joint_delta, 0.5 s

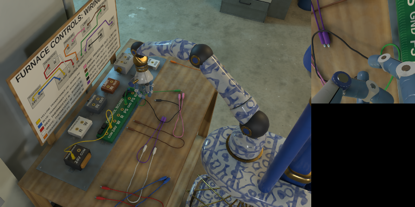R joints 22 54 15 64 -2 81 31, 575 -90 918, -26 22 -94, 70 -62 -34, 26, tips 0 29 102, 15 8 147, -15 8 146. Torso joints 538. Base. Camera 127 798 2071, 26 -58 -77, -91 -42 1

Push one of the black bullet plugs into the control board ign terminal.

R501503500508501493499499t500500500i501500500m500500500
